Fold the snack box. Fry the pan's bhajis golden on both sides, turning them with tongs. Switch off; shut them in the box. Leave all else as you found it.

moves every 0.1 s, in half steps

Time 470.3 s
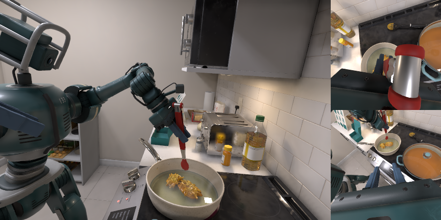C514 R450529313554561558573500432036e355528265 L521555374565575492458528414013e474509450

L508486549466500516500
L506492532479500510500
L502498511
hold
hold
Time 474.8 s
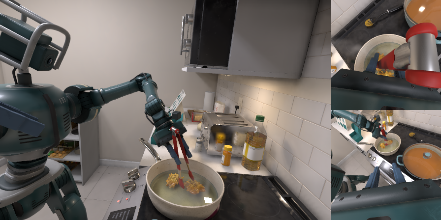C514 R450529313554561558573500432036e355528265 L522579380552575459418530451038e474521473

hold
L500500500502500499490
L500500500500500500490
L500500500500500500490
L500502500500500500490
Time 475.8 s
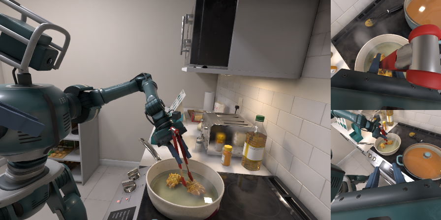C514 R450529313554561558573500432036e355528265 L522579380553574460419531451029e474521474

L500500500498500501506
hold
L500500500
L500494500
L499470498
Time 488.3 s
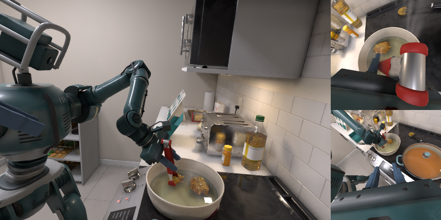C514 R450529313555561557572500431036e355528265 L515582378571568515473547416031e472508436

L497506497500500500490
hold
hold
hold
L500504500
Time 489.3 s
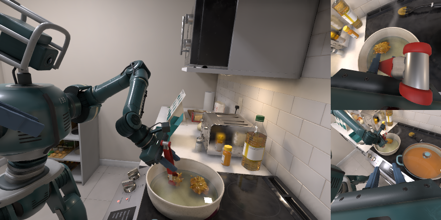C514 R450529313555561557572500431036e355528265 L515582378572568516473548417030e472508435

hold
hold
hold
hold
hold
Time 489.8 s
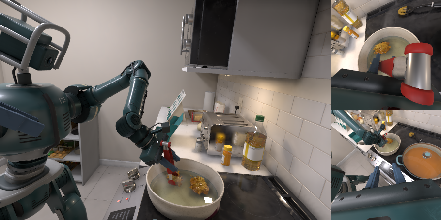C514 R450529313555561557572500431036e355528265 L515582378572568516473548417030e472508435

hold
hold
hold
L500502500
hold
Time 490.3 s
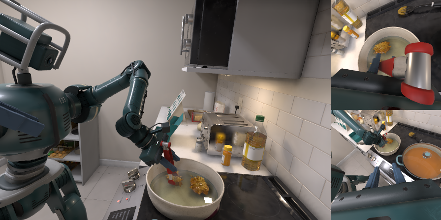C514 R450529313555561557572500431036e355528265 L515582378572568516473548417029e472508435

L500502500496498501490
hold
hold
L499502498497500503500
hold
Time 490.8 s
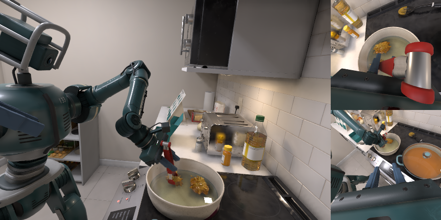C514 R450529313555561557572500431036e355528265 L515582378572568516473548417029e472508435

hold
hold
hold
hold
hold
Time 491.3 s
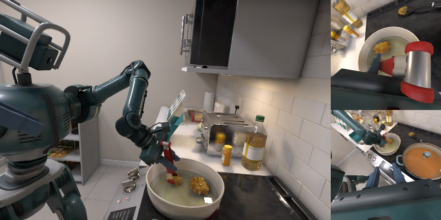C514 R450529313555561557572500431036e355528265 L515582378572568516473548417028e472508435

L502496499496500501504
L500488500494500502500
L501476507484502506500
L503466519475506508500
L505460524471506509500
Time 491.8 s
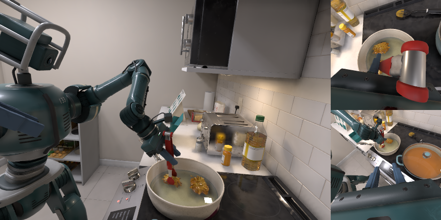C514 R450529313555561557572500431036e355528265 L515577380569572505469536412028e472506444

L505462524471506509500
L504466523472508511500
L504468523474506510500
L503480516483504507500
L502492506
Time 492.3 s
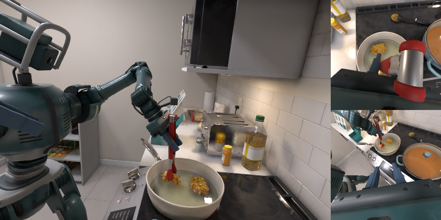C514 R450529313555561557572500431036e355528265 L516570386562577486463514408027e470508465

hold
hold
hold
L503496516487502503500
L508492527474504507500
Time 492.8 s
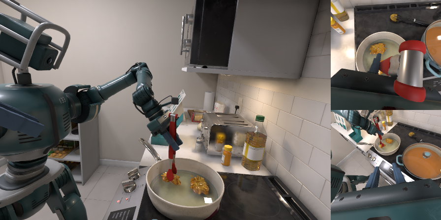C514 R450529313555561557572500431036e355528265 L517569387561577481462508408027e470509467

L513490536467506511500
L515492532467508513500e482538580
L517494525468508515500
L518494521468506515500
L517500520468506515500
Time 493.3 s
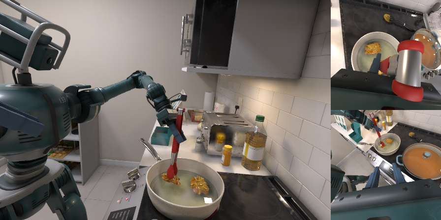C514 R450529313555561557572500431036e354528265 L521568394549574455458475413027e466519487

L519506518468506515500
L519512515468506518500
L519516513468508518500
L518518511469508516500
L518522511469506516500
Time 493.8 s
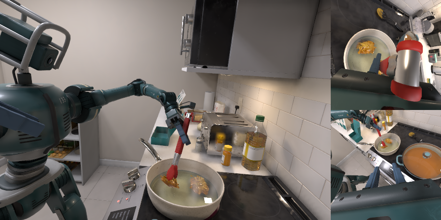C514 R450529313555561557572500431036e354528265 L525571398535564432459445427027e463531496

L519526510468506518500
L521530511468506518500
L519532513470506518500
L519532513470506518500
L516536515469504519500
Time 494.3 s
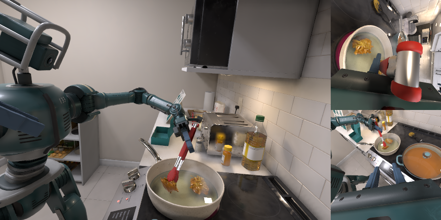C514 R450529313555561557572500431036e355528265 L531580401521547414468421449027e464544499

L514542517469502519500
L513546518469500519500
L510546518470500518500
L508536515481500511500
L509522513
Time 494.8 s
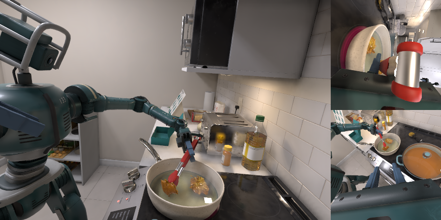C514 R450529313555561557572500431036e355528265 L534590405516529405480407469027e464557498

L510510515
L511506519
L509502513
hold
L500500500
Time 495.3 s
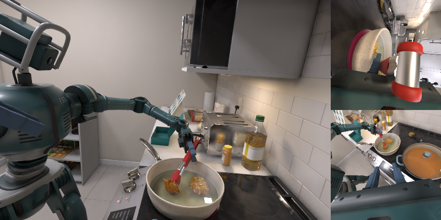C514 R450529313555561557572500431036e355528265 L536592408516529406480407468027e464557497

hold
hold
L502502506
L506506510
L509504513
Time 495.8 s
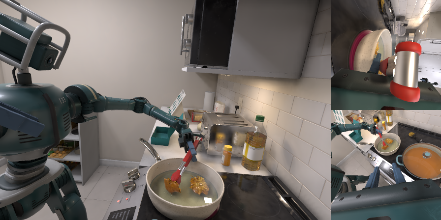C514 R450529313555561557572500431036e355528265 L536592409516529405480407469027e464558497

L509502513503500497500
L509498513506500498500
L509498513507500496500
L509498513509500495500
L508500512509500495500
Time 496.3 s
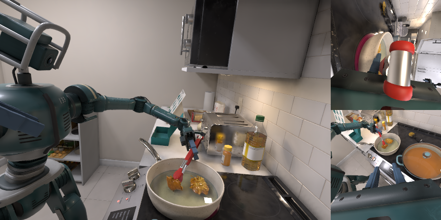C514 R450529313555561557572500431036e355528265 L539592413517533407477410464027e464557497

L506500510509500495500
L505502509508500493500
hold
hold
hold
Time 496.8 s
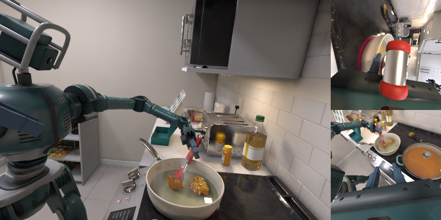C514 R450529313555561557572500431036e355528265 L540592414518535408475411461027e464556498

L498504507506500498500
L498508513507498496500
L499506520507494496500
L497504524507492496500
L495500525509492495500
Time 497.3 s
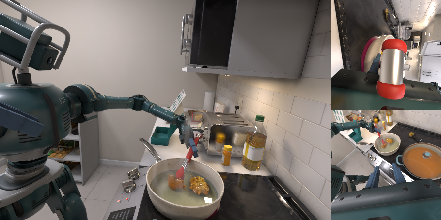C514 R450529313555561557572500431036e354528265 L539592418524537410475413457027e462555500

L498500528510492496500
L499498530510492496500
L498498525512492495500
L498498525513490494500
L499496523512492495500
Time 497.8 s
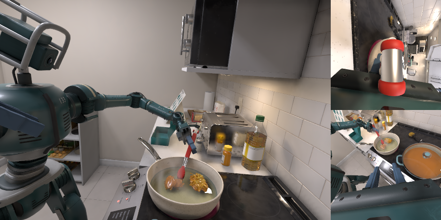C514 R450529313555561557572500431036e355528265 L539592424532544416476418447023e457552505

L499498514506494498500
L500500506
L500500503
hold
hold
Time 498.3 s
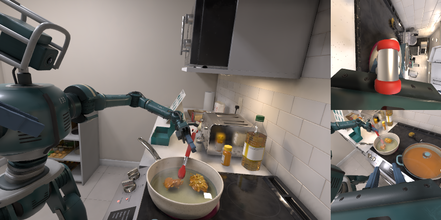C514 R450529313555561557572500431036e355528265 L538591425534545418476419446023e455551507

hold
hold
hold
hold
hold
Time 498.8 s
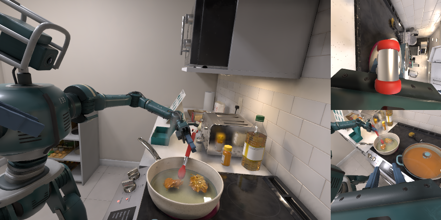C514 R450529313555561557572500431036e355528265 L538591425534545417476419446023e455551507

hold
hold
hold
hold
hold
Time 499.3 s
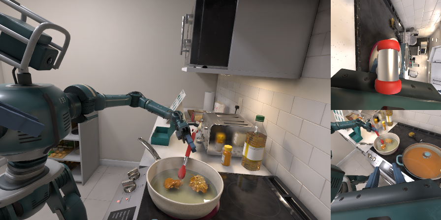C514 R450529313555561557572500431036e355528265 L538591425534545417476419446023e455551507

hold
hold
hold
hold
hold
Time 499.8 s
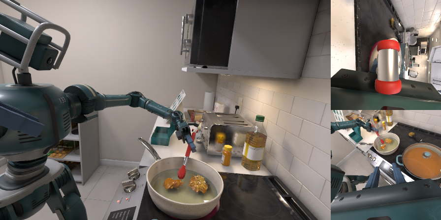C514 R450529313555561557572500431036e355528265 L538591425534545417476419446023e455551507

hold
hold
hold
hold
hold
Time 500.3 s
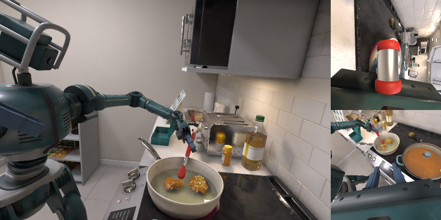C514 R450529313555561557572500431036e355528265 L538591425534545417476419446023e455551507

hold
hold
hold
hold
hold
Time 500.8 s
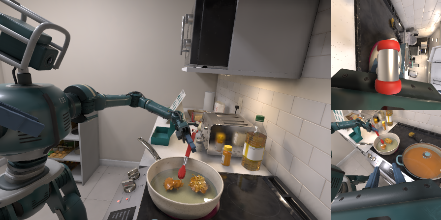C514 R450529313555561557572500431036e355528265 L538591425534545417476419446023e455551507

hold
hold
hold
hold
hold
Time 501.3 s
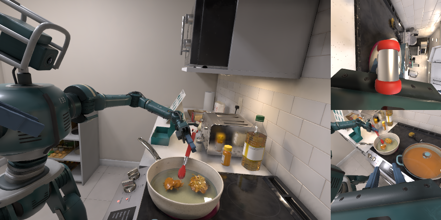C514 R450529313555561557572500431036e355528265 L538591425534545417476419446023e455551507

L499496498504502499500
L499470487514504495500e506478498
Re500500500 L496442474522506492490e511464491
L495436464526510488500
L494448460527514485490
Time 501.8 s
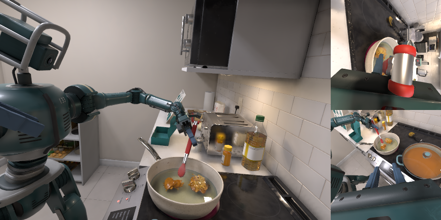C514 R450529313555561557572500431036e355528265 L538581420533556424467431435015e457546505

L494458457527514485492
L490462455525514486493
L487462455524516485493
L487464455524516485493
L486466454525516483493
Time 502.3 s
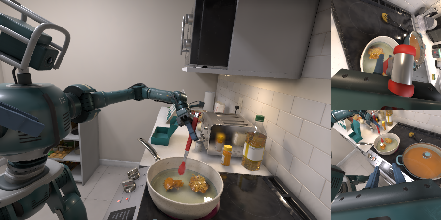C514 R450529313555561557572500431036e355528265 L535571408532568434449453428013e463539498

L486470454525516483500
L484476461520518480500
L485484468516522478500
L486490475511524477500
L485492476511524477500
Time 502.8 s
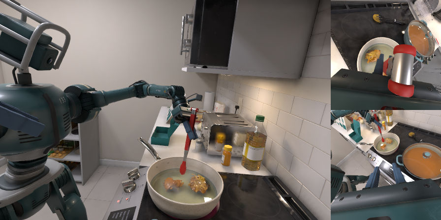C514 R450529313555561557572500431036e355528265 L532567399534572439429476433013e467534493

L482492476513524475500
L480492475513526475500
L480494477510526475500e499490498
L480498480510524475500
L479500482513524475500
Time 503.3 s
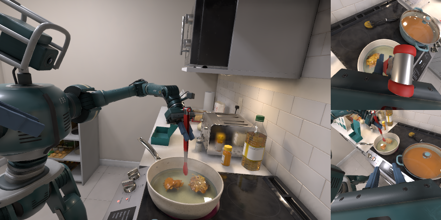C514 R450529313555561557572500431036e355528265 L526566394536570439413501450013e467532492

L479502482513524475500
L478502484513524475500
L477504486513524475500
L477508489513524475500
L475510490511524477514
